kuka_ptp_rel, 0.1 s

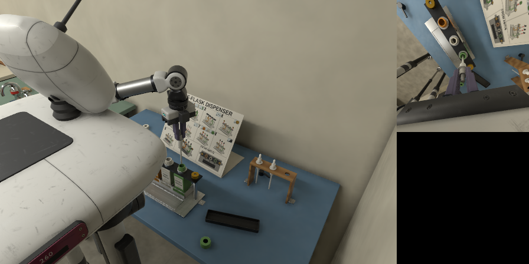R joints -77 108 59 124 57 104 52, 561 53 297, 0 0 -100, 95 -31 -1, 14. Torso joints 628. Base. Camera -49 -482 852, 67 49 -56, 59 -81 -1

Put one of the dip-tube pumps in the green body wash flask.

PTP_REL {A1 -0.02, A2 -0.65, A3 0.86, A4 1.12, A5 0.83, A6 -0.74, A7 -0.46}
GRIP(0.0)
